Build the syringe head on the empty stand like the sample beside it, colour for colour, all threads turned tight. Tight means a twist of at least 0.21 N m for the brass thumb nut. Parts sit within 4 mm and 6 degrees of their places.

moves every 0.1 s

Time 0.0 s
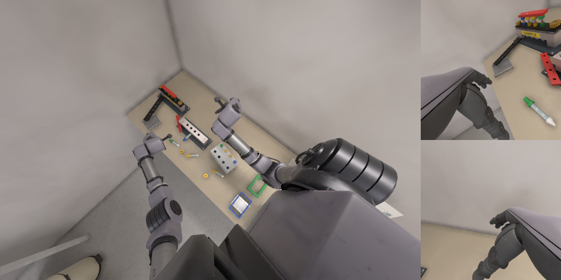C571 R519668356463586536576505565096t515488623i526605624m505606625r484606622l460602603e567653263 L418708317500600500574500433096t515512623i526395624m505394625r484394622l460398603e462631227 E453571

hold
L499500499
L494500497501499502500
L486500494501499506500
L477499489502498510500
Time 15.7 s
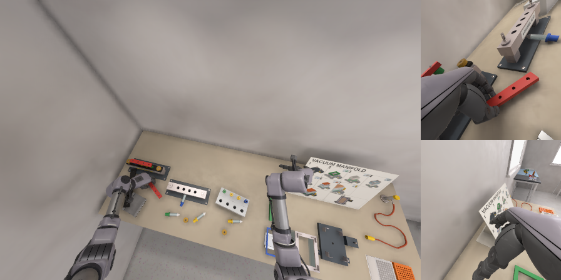C562 R601672301502586552599505487096t515488623i526605624m505606625r484606622l460602603e564656203 L401738295503600497427500431017t515470624i522437625m505438625r488458556l472461552e406648218 E500562

L500508500
L500505500
hold
hold
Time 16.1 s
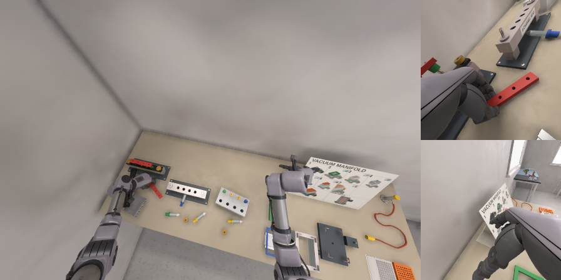C562 R601672301502586552599505487096t515488623i526605624m505606625r484606622l460602603e564656203 L401741295503600497427500432017t515470624i522437625m505438625r488458556l472461552e407648220 E500562

hold
Lt501494499i500503499m500503499
Lt500501500i500501500m500501500
L500501500i500499500m500499500
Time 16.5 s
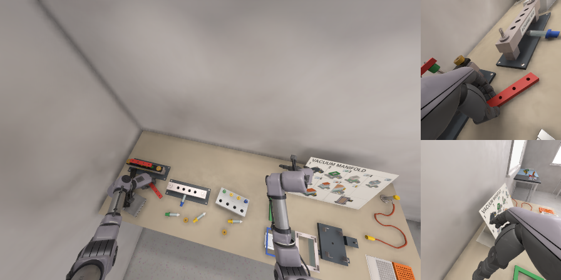C562 R601672301502586552599505487096t515488623i526605624m505606625r484606622l460602603e564656203 L401741295503600497427500432020t515472624i522437625m505437625r488458556l472461552e407648220 E500562

hold
L500500500t500500499i500498500m500498500
Li500498500m500498500
Lt500505500i500495500m500494500
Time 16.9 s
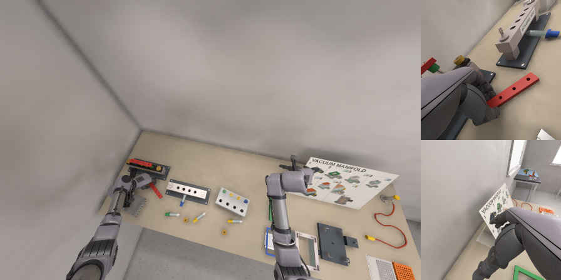C562 R601672301502586552599505487096t515488623i526605624m505606625r484606622l460602603e564656203 L401741295503600497427500432022t515472624i522435625m505435625r488458556l472461552e407648220 E500562

Li501494500m500492500r500501505l500501504
Lm500495500r500502506
Lr500502508l500501505
Ll500501504
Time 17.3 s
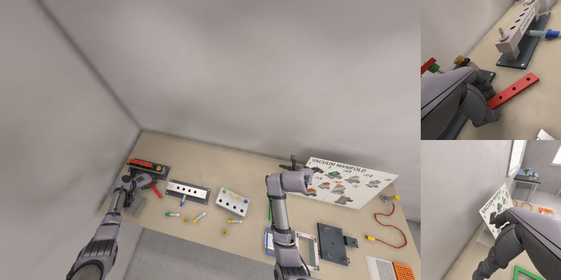C562 R601672301502586552599505487096t515488623i526605624m505606625r484606622l460602603e564656203 L401741295503600497427500432033t515477624i523429625m505429625r489460563l473462556e407648220 E500562

Lr500500504l500501503
Ll500500502
hold
Ll500500501
R499501499500499499500 L500498500
R497502498500496498500 L500494500500500499500
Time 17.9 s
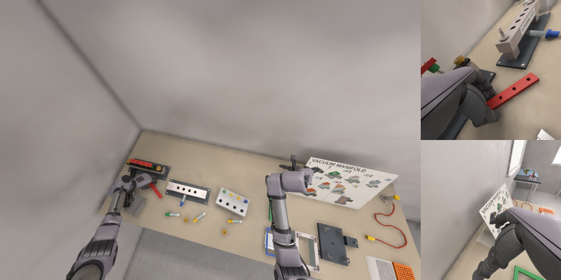C562 R601672301503586552599504488096t515488623i526605624m505606625r484606622l460602603e563656203 L401740295503600497427500431033t515477624i523429625m505429625r489460566l473462559e407648220 E500562

R494503496500491497500 L500486499501500500500
R490505493499487495500 L501475498502501501500
R488507491499484493500 L505467494504504502500
R487508491500483492500 L509464490507508504500t500496500i500502500m500502500r500500499l500500499
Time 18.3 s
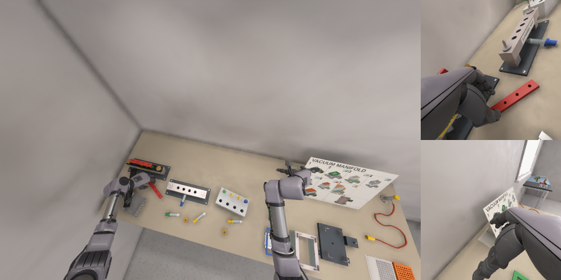C562 R597674299500586551600497505096t515488623i526605624m505606625r484606622l460602603e561656195 L402731294502600500426501433033t515477624i523429625m505429625r489460566l473462560e403648211 E500562

R487507490500482492500 L514464487510510506500t500500501i500501500m500501500r500500501l500499500
R486507490499481493500 L517465484512512507500t500498500i500501500m500501500r500501500l500499500
R487507491499482493500 L518466483513513507500t500501500r500500501l500500501
R487507492500482493500 L517467484513513507500l500501500
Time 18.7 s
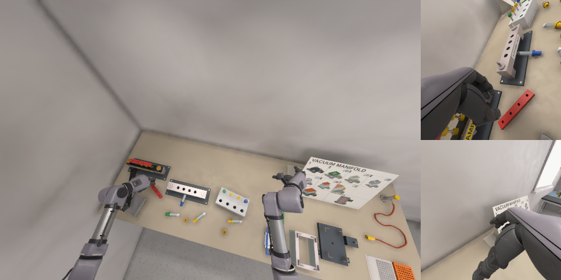C562 R591677295496587549594487531096t515488623i526605624m505606625r484606622l460602603e559654184 L408716288493598517415503447030t515475624i523430625m505430625r489460566l473462560e398644194 E500562

R487508490500482492500 L514472486511511506500
R486507490500482492500 L511479489508508504500
R487507491500482493500 L507488494505505502500
R486507492499482493500
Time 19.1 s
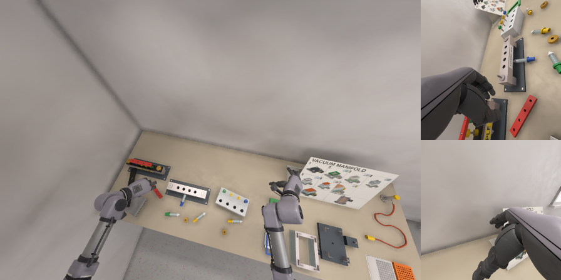C562 R585680291493588547581477554096t515488623i526605624m505606625r484606622l460602603e559651174 L412707284489595530409503458031t515476624i523430625m505431625r489460567l473463559e394640184 E500562

R487507491499482493500 L501499500
R487507492500482493500
R487507491500482492500
R487507491499482492500
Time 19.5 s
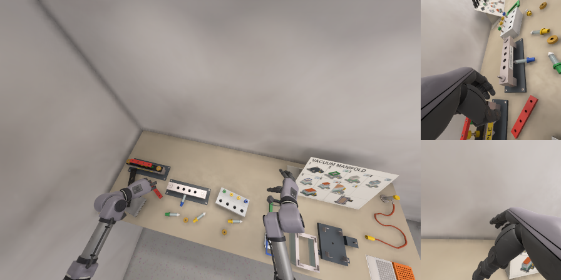C562 R580683287492589544561469573096t515488623i526605624m505606625r484606622l460602603e560648167 L413706284490595530409503458031t515476624i523430625m505431625r489460567l473463559e394640184 E500562

R486507491499482493500
R487507491499482493500
R487507491499482493500
R487507491499482493500
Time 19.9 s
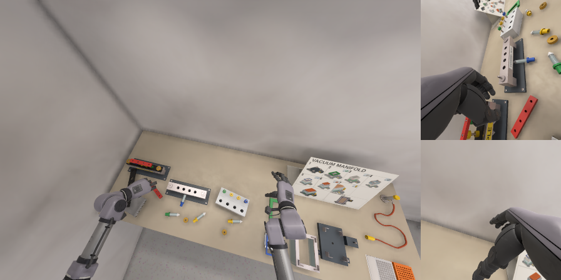C562 R574686283490591541537465586096t515488623i526605624m505606625r484606622l460602603e561646162 L412706284490595530409503458031t515476624i523430625m505431625r489460567l473463559e394640184 E500562

R486507491500481493500
R486507491500482492500
R486507491499482492500
R486508491499482492500
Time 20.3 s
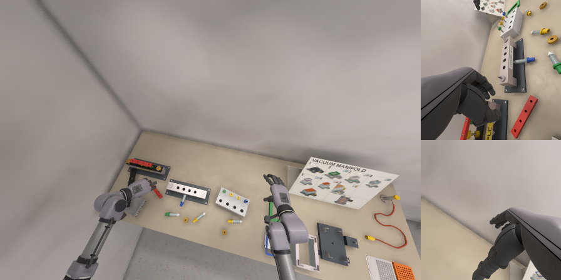C562 R568689279490592537509463593096t515488623i526605624m505606625r484606622l460602603e562644159 L412706284490595530409503458031t515476624i523430625m505431625r489460567l473463559e394640184 E500562

R487507491499482493500
R487506492499482493500
R489506493499484494500
R492505495499488495500
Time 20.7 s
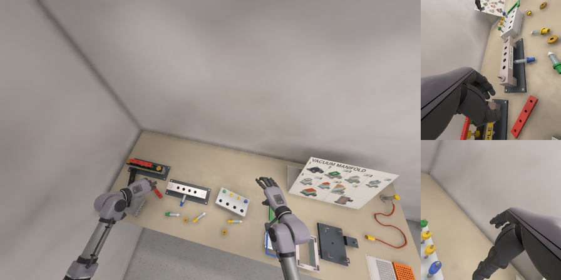C562 R563692276491594534482465592096t515488623i526605624m505606625r484606622l460602603e565643158 L412706284490595530409503458031t515476624i523430625m505431625r489460567l473463559e394640184 E500562

R496502496500493497500
R498501498500497499500
hold
R500500501
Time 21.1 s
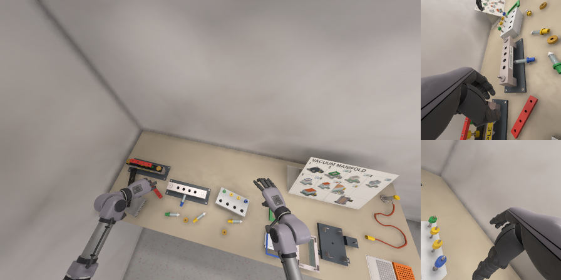C562 R562693275491594533476466591096t515488623i526605624m505606625r484606622l460602603e567642158 L412706284490595530409503458031t515476624i523430625m505431625r489460567l473463559e394640184 E500562

hold
B498500497
B492502486
B484504471
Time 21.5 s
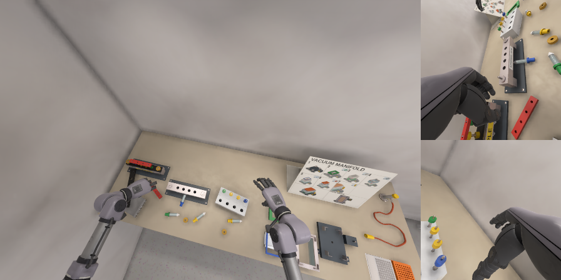C562 R562692274492594533477466591096t515488623i526605624m505606625r484606622l460602603e566643157 L413706284490595530409503459031t515476624i523430625m505431625r489460567l473463559e394640184 E500562

B475506455
B468508443
B463510433
B460511427
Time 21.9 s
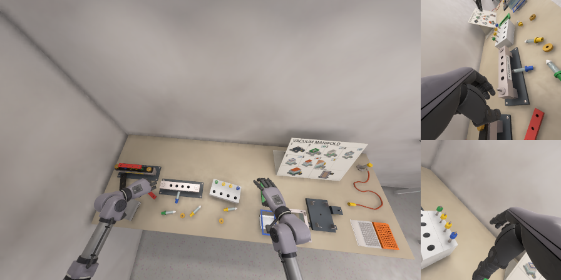C562 R568691270492594533478466591096t515488623i526605624m505606625r484606622l460602603e570641153 L419705283490595530408503461031t515476624i523430625m505431625r489460567l473463559e398638183 E500562

B458512425
B459511426
B462510432
L500499501501500500500 B466509439
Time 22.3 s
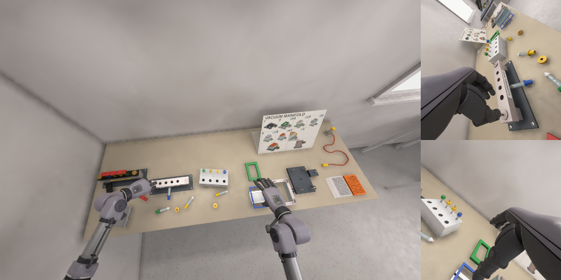C562 R564690274492594533477466591096t515488623i526605624m505606625r484606622l460602603e567640157 L415704286490595530409503460031t515476624i523430625m505431625r489460567l473463559e395638186 E500562

B473507451
B481505466
L500500502500500500500 B490503481
hold
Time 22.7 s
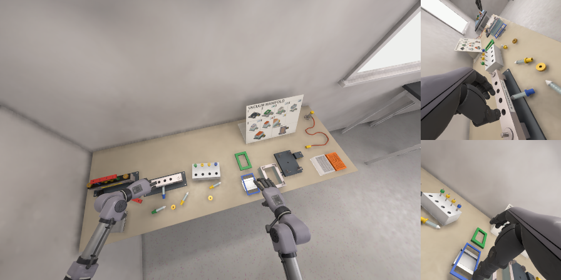C562 R563691275491594533476466591096t515488623i526605624m505606625r484606622l460602603e568641158 L414705284489595530409503458031t515476624i523430625m505431625r489460567l473463559e396638184 E500562

hold
hold
hold
hold
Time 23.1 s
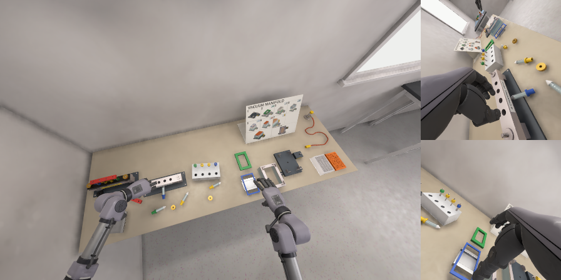C562 R563691276491594533476466591096t515488623i526605624m505606625r484606622l460602603e569641159 L414705284489595530409503458031t515476624i523430625m505431625r489460567l473463559e396639183 E500562

hold
L503505498499502500500
L507512495498505500500
L513522490497510500500
L518530487496513500500
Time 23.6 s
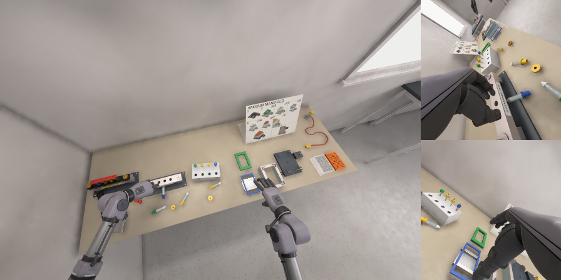C562 R563691276491594533476466591096t515488623i526605624m505606625r484606622l460602603e569641159 L416710282491595529407502464031t515476624i523430625m505431625r489460567l473463559e400641184 E500562

L521535484496515500500
L521533485496515500500
L516527488496512500500
L510517493497508500500
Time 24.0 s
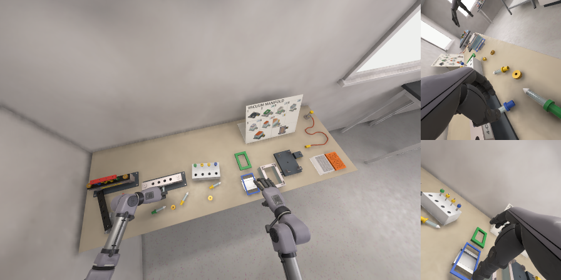C562 R563691276491594533476466591096t515488623i526605624m505606625r484606622l460602603e568641159 L425724276497597525401501484031t515476624i523430625m505431625r489460567l473463559e411648188 E500562

L504508496
hold
hold
hold
hold
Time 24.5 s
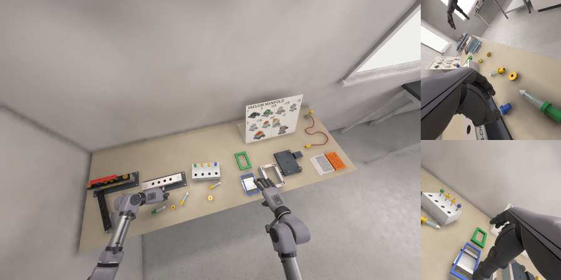C562 R563691276491594533476466591096t515488623i526605624m505606625r484606622l460602603e569641159 L426726274497597523401500487031t515476624i523430625m505431625r489460567l473463559e412648189 E500562

L500505500
L500511501t500499500i500501500m500501500
L499519501499500500500t500497500r500500499
L499524502t500492498i500503499m500503499r500500497l500500498
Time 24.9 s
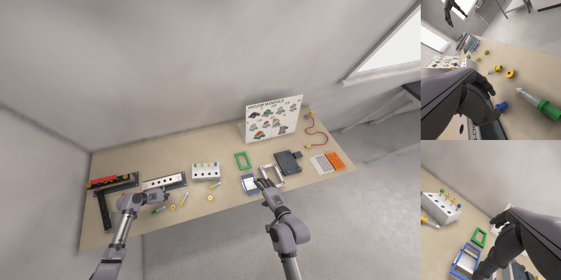C562 R563691276491594533476466591096t515488623i526605624m505606625r484606622l460602603e569641159 L426731275497597522401500487028t515474624i522431625m505431625r489460566l473463559e414649191 E500562

L499524502499500500500t500499500i500501500m500500501r500500499l500499500
L500521501t500496500i500502500m500502500
L499513501t500503501i500499501m500500501r500500501l500500501
L500508501r500500501
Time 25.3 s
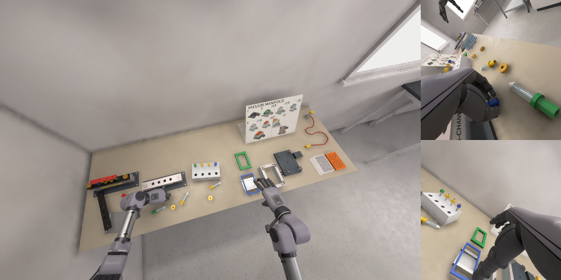C562 R563691276491594533476466591096t515488623i526605624m505606625r484606622l460602603e569641159 L425739275497598522401500487025t515472624i522432625m505433625r489460565l473462559e417651197 E500562

Lm500499500
hold
Lt500499500i500502500m500502500
Lt500495500i500505500m500505500
Lm500505500
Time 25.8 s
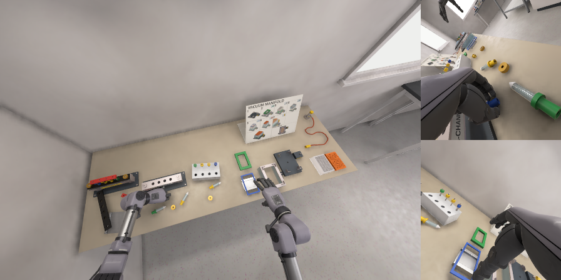C562 R563691276491594533476466591096t515488623i526605624m505606625r484606622l460602603e569641159 L426739276498598522401501487021t515471624i522434626m505435625r489460566l473462559e417651197 E500562

L499501499500500501500t500496500i499505500m500505500
Lt500496500i499506500m500505500
Lt500501500i499506500m500500499
Li499507499
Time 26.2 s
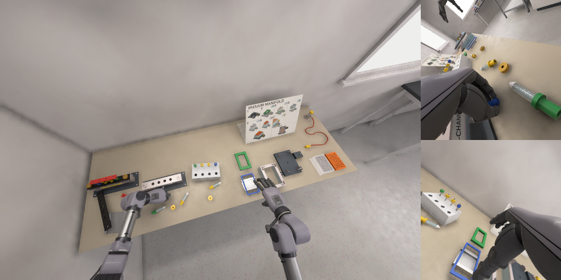C562 R563691276491594533476466591096t515488623i526605624m505606625r484606622l460602603e569641159 L426739276497598522401500487017t515470625i522440626m505437625r489460566l473462559e417651197 E500562

Li499507499
Li499507499
Lt500495499i500502499m500501500
Lt501488497i500503498m500503499r500500498l500500498
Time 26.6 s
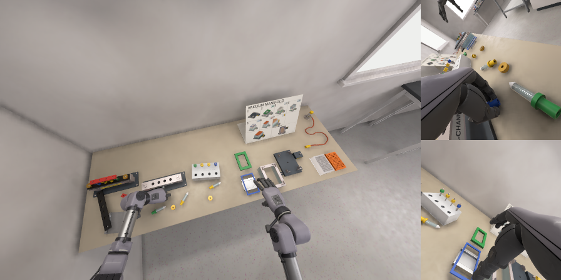C562 R563691276491594533476466591096t515488623i526605624m505606625r484606622l460602603e569641159 L426739276497598522401500487016t515471624i521443626m505437625r489460566l473462559e417651197 E500562

Lt502483495i500505497m500506498r500500497
Li499507498l500500497
L500500499t501487496i499508497r500500497
L500499499r500500497l500500498
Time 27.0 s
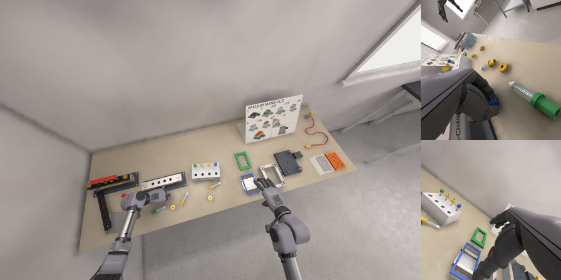C562 R563691276491594533476466591096t515488623i526605624m505606625r484606622l460602603e569641159 L425739275497598522401500487013t515468624i521443625m505438625r489460562l473462556e417651197 E500562

L500498500t501489497i499507497l500500498
L500497501t501491498i500505499m500503499r500500497l500500498
Ll500499498
L500499500t502491498r500499497l500499498
